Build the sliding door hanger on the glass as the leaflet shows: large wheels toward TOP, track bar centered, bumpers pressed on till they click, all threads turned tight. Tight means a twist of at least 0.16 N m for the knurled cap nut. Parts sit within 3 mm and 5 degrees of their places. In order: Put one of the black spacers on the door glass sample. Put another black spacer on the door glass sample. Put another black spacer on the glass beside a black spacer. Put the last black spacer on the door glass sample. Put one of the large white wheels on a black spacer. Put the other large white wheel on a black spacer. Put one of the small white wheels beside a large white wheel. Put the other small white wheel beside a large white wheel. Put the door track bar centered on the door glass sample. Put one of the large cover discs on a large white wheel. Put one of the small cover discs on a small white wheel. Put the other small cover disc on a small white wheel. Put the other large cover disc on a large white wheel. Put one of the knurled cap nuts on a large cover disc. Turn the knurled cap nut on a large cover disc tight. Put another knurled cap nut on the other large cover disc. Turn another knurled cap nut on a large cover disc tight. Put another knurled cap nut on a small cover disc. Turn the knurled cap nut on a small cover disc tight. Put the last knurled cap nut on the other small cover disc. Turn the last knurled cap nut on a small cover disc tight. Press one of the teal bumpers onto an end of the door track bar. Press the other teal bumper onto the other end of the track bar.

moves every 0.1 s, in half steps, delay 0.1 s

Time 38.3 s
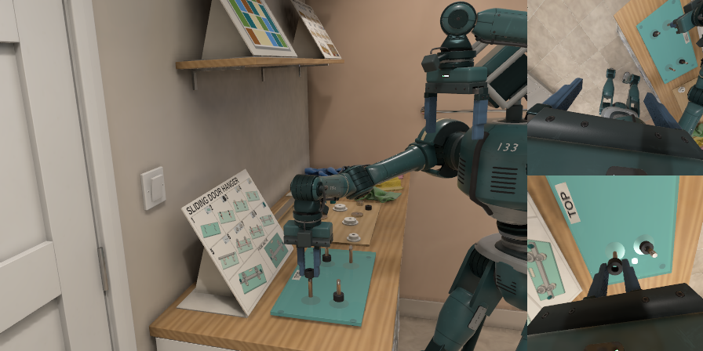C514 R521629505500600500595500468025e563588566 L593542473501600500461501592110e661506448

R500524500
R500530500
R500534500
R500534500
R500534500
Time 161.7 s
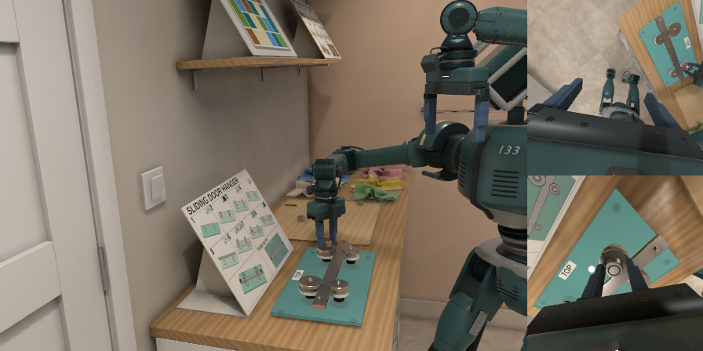C514 R539631558500600500574500567038e566584627 L590542466501600500461501592110e658506441

R500500500500384502500
R500500500500386500500
R500500500500386500500
R500500500500396502482
R500500500500444502500
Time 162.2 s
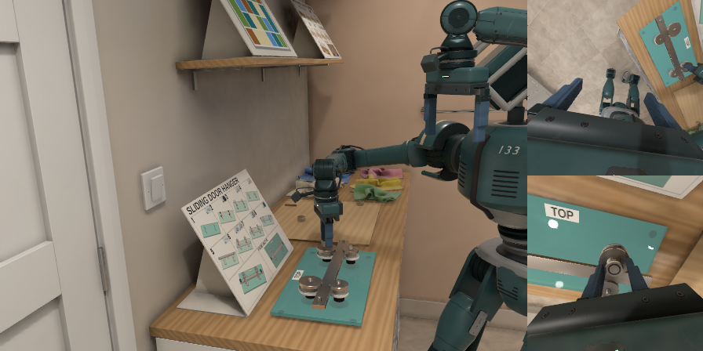C514 R539631558500600500470500595038e566584627 L590542466501600500461501592110e658506441

R500500500500502500500
R500500500500560498500
R500500500500598498500e500498500
R500500500500612498500
R500500502500614498500
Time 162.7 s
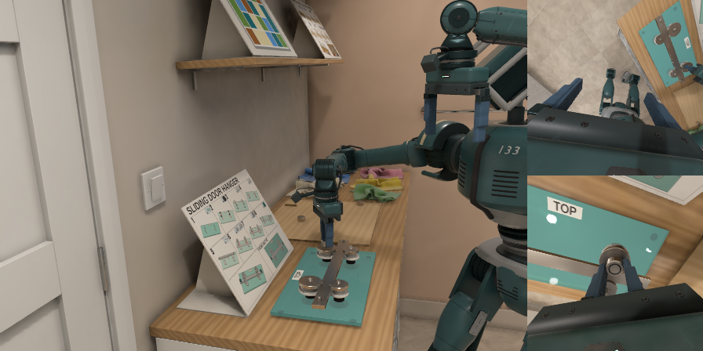C514 R539631558500600500492500600029e566584627 L590542466501600500461501592110e658506441

R500500502500616498500
R498500502502618498500
R500500502502616498500
R501500504502614500500
R501500504502614500500
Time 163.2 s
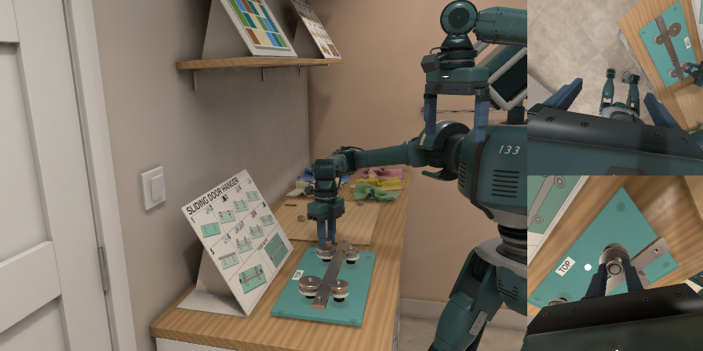C514 R539631557500600500588500548029e566585627 L590542466501600500461501592110e658506441

R501500504502616498500
R501500506502616498500
R503500505502616498500e500498502
R503498505502616498500
R503498505501616496500
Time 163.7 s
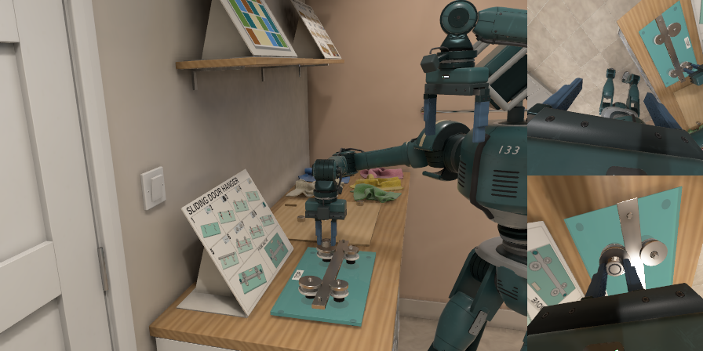C514 R539631557499600500586501449029e566586626 L590542466501600500461501592110e658506441

R505498503499616496500
R505498503500616498500
R505498503502614498500
R505498503499614496500
R505498503499614496500
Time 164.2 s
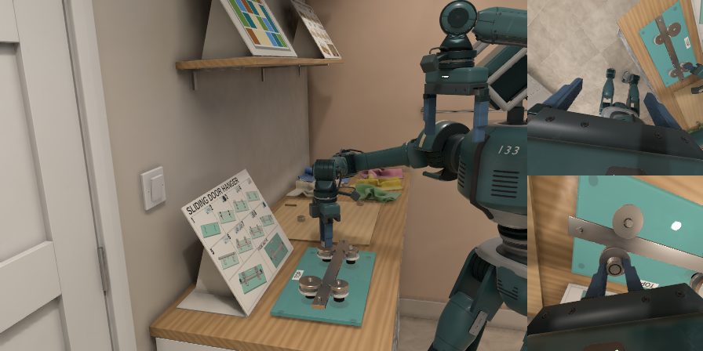C514 R539631558499600501499501400029e566588626 L590542466501600500461501592110e658506441

R504498501499616496500
R504498501500616498500
R504498501500616498500
R504498501500614498500e500500500
R504498501500608498500
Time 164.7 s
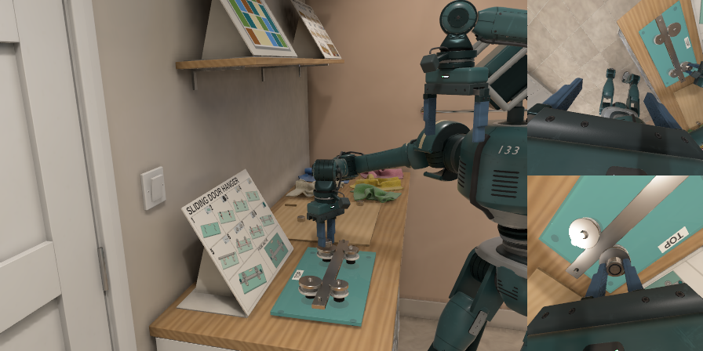C514 R539631558499600501419500442029e567590626 L590542466501600500461501592110e658506441

R504498499500570498500
hold
R502498500500504498500
hold
R502498500500496498510
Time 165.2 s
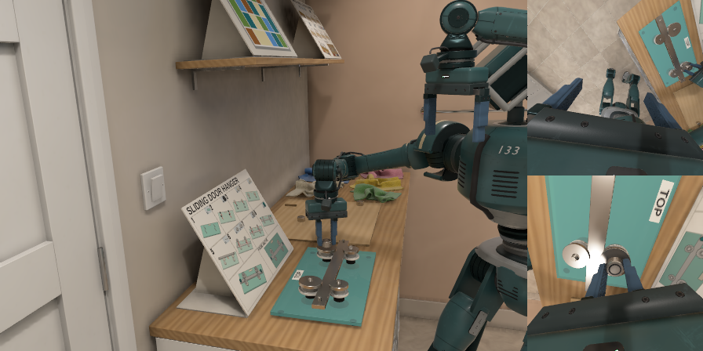C514 R539631558499600501401499490029e567590626 L590542466501600500461501592110e658506441

R502498500500486498509
R502500500500468498500
R502502500500436500500
R500502500500404500500
R500500500500388500500
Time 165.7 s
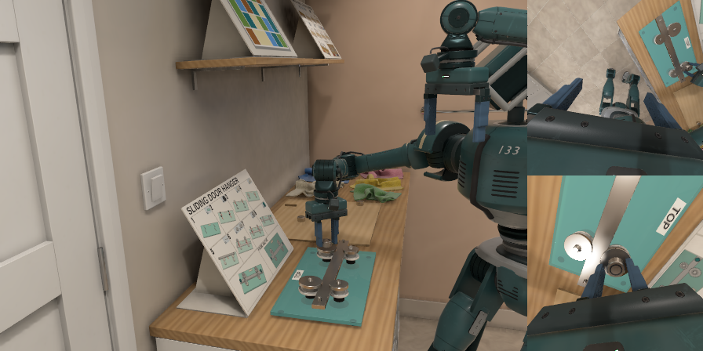C514 R539631558500600501414500449038e566589626 L590542466501600500461501592110e658506441

R500498500500384502500
R500500500498384502500
R500500502500386502500
R500500502500386500500
R500500500500384500500
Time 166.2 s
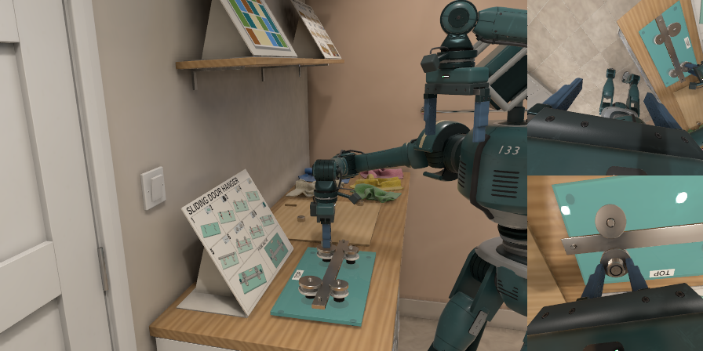C514 R539631558500600501490501400038e566588626 L590542466501600500461501592110e658506441

R500500500498384502500
R500500500498384502500
R500500500500384502500
R500500500500384502500e498488500
R500500500500386500500
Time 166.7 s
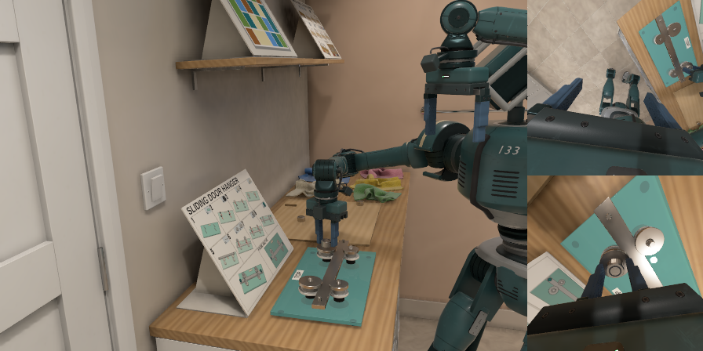C514 R539631558500600500582500442038e566587627 L590542466501600500461501592110e658506441

R500500500500384500500
R500500498500384500500
R500500500500384502500
R500500500500386502500
R500500500498384500500
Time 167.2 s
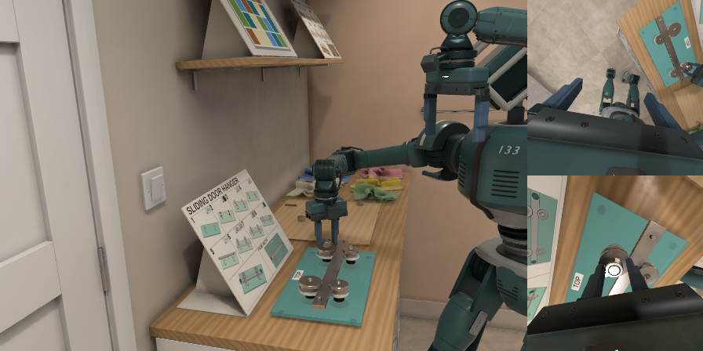C514 R539631558500600501586500551038e566585627 L590542466501600500461501592110e658506441

R500500500500386500500
R500500500500384500500
R500500500500384502500
R500500500500384502500
R500500500500386502500
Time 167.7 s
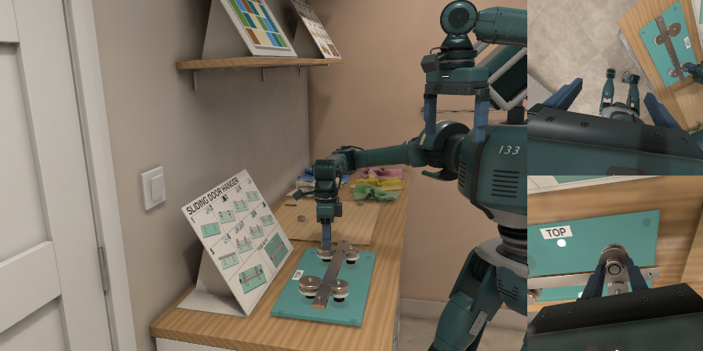C514 R539631558500600501500499600038e566584627 L590542466501600500461501592110e658506441

R500500500500394500482
R500500500500444500500
R500500500500504500500e498490500
R500500500500560500500e500496502
R500500500500596498500
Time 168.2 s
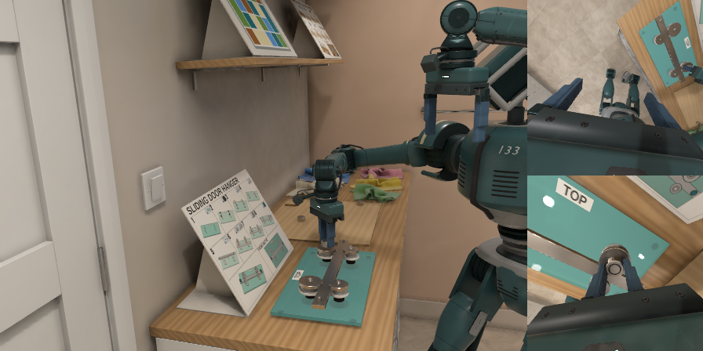C514 R539631558500600501464499593029e566583627 L590542466501600500461501592110e658506441

R500500500500614498500
R498498502500616500500
R498498502500614500500
R498498502500614498500
R500498502500616498500
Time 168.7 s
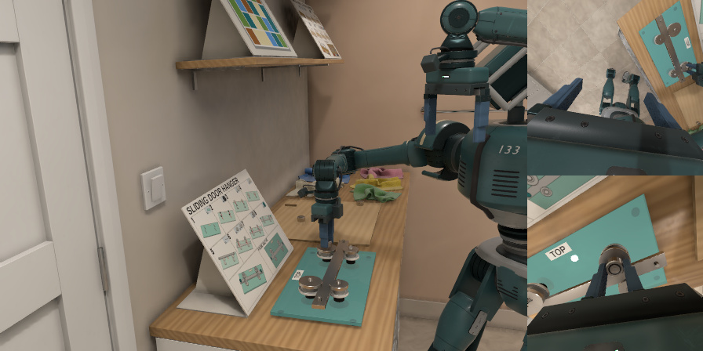C514 R539631557500600500568500574029e566585627 L590542466501600500461501592110e658506441

R501498504500618498500
R501498504502616498500e500500502
R501498504502616498500
R501498506502616498500
R503498505502616498500
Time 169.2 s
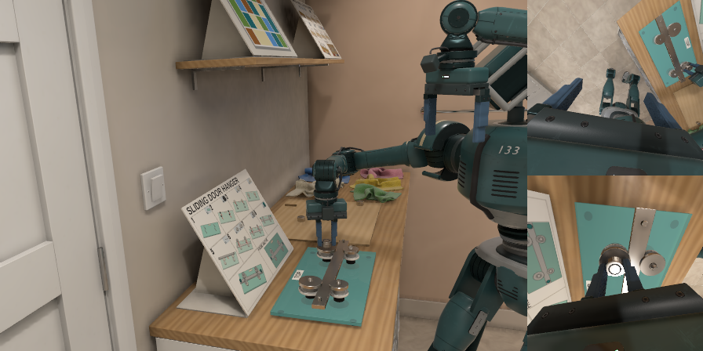C514 R539631557499600500598501478029e566586626 L590542466501600500461501592110e658506441

R503498505501616496500
R503498505499616496500
R505498505499616496500
R505498503501616496500
R505498503501614496500
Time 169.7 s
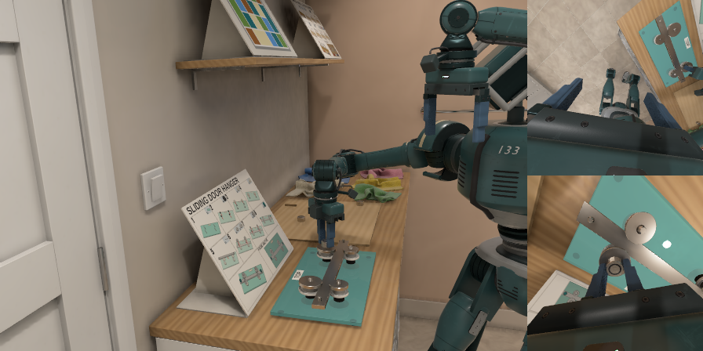C514 R539631557499600500539500408029e566587626 L590542466501600500461501592110e658506441

R505498503499614496500e500498502
R505498503500616498500
R507498503500616498500
R506498501499616496500
R506498501499614496500
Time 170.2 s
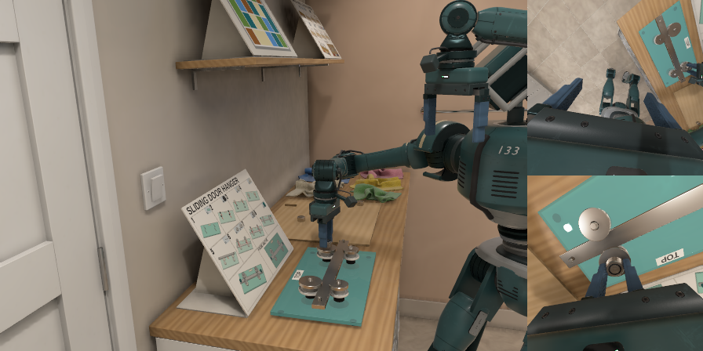C514 R539631558499600501441500420029e566588626 L590542466501600500461501592110e658506441

R504498501499614496500
R504498499500606498510
R504498499500556498509
R502500500500496498500
R500502500500440500500
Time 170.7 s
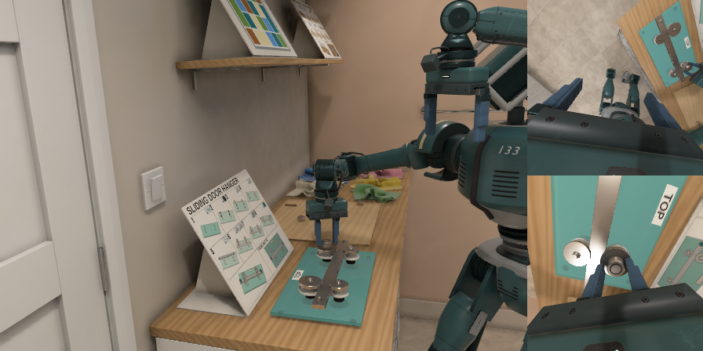C514 R539631558500600500402500483038e567590626 L591542466501600500461501592110e658506441

R500502500500404500500
R500500500500386500500
R500500500500384502500
R500500500500386502500
R500500500500384502500
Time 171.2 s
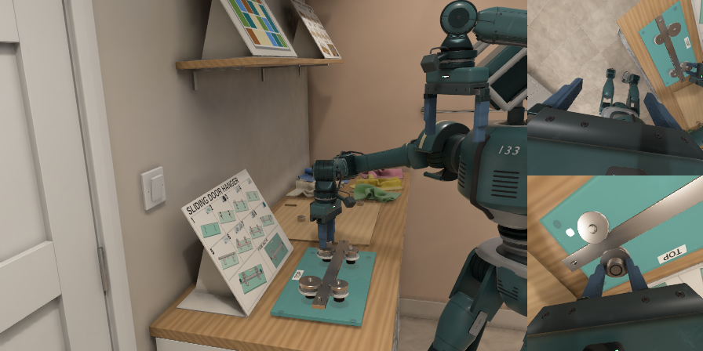C514 R539631558500600501461501408038e566589626 L590542466501600500461501592110e658506441

R500500500500384500500
R500500500500386500500e499486504
R500500500498384502500
R500498500498384502500
R500500500500384502500
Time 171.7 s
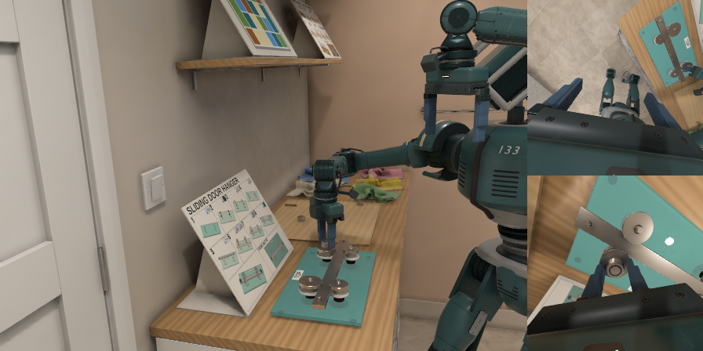C514 R539631558500600500560500420038e566586627 L590542466501600500461501592110e658506441

R500500500500386500500
R500500500500386500500
R500500500500384502500
R500500500500384502500
R500500500500386500500
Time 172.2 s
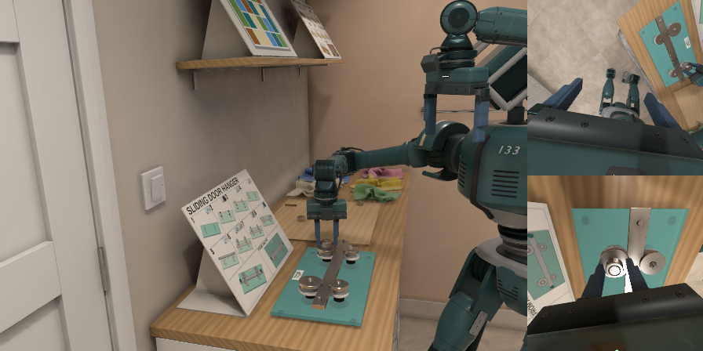C514 R539631558500600501600500501038e566586627 L590542466501600500461501592110e658506441

R500500500500386500500
R500500500498386500500
R500500500498384500500
R500500500500384502500
R500500500500384502500
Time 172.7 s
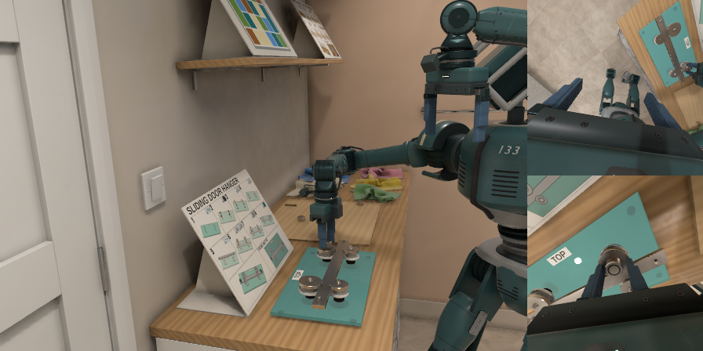C514 R539631558500600500541500591038e566585627 L590542466501600500461501592110e658506441

R500500500500384502500
R500500500500384500500e498488500
R500500500500392500500
R500500500500432500500
R500500500500474500500
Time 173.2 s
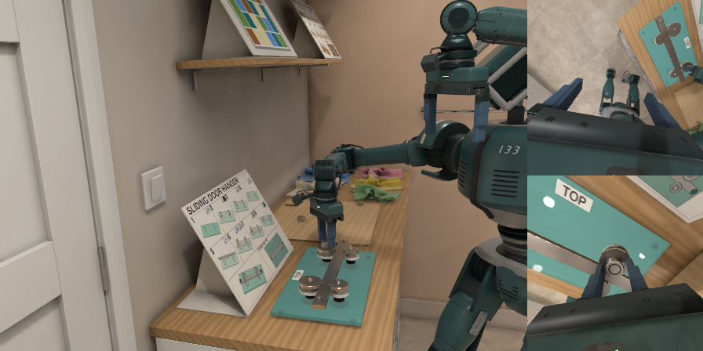C514 R539631558500600500454500589038e566583627 L590542466501600500461501592110e658506441

hold
hold
R500500500500514500482
R500500500500532500500
R500500500500566500500
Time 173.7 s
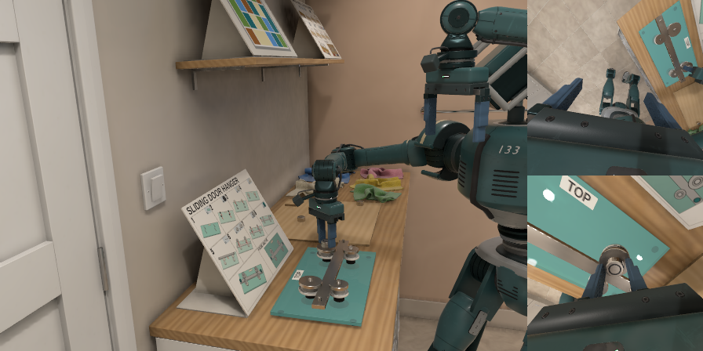C514 R539631558500600500456500590032e566583627 L590542466501600500461501592110e658506441

R500500500500596500500
R500500500500612500500
R500500502500616498500
R500500502500616498500
R500500502502616498500
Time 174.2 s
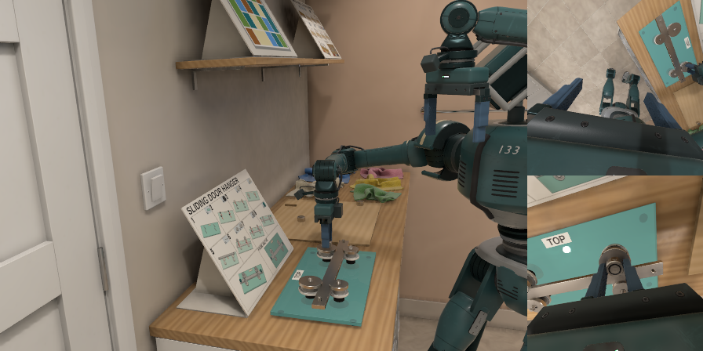C514 R539631557500600500542500591029e566584627 L590542466501600500461501592110e658506441

R500500502502616498500
R501500504500616498500
R501500504502616498500
R501500504502616498500e500500502
R503500504502614498500
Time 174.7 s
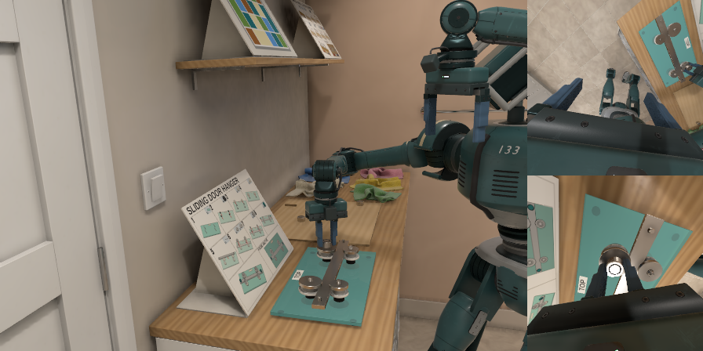C514 R539631557499600500600501499029e566586627 L590542466501600500461501592110e658506441

R503498504502616498500
R503498504502616498500
R503498504499616496500
R505498503499616496500
R505498503499614496500
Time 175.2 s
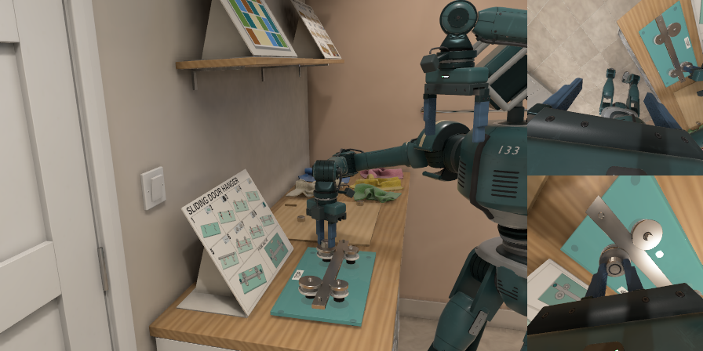C514 R539631557499600500558501419029e566587626 L590542466501600500461501592110e658506441

R505498503501616496500
R505498503499616496500
R505498503500616498500e500498500
R504498501500614498500
R504498501499616496500
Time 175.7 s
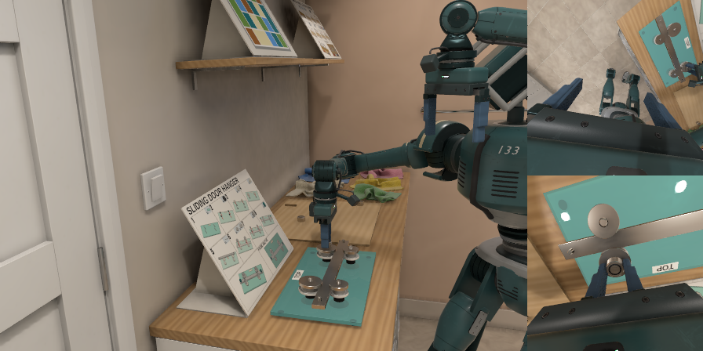C514 R539632558499600500459500409029e566588626 L590542466501600500461501592110e658506441

R504498501499616496500
R504498501500616498500
R504498501502606498510
R504498499500556498509
R502500500500496500500
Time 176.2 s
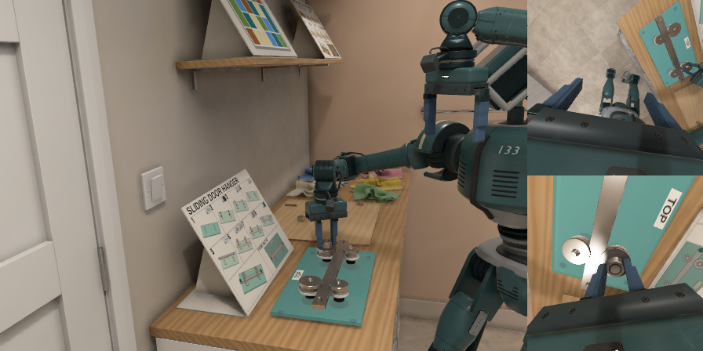C514 R539631558500600501401500483036e567590626 L590542466501600500461501592110e658506441

R500502500500440500500
R500502500500406500500
R500500500500392500500
R500500500500388502500
R500500500500386502500
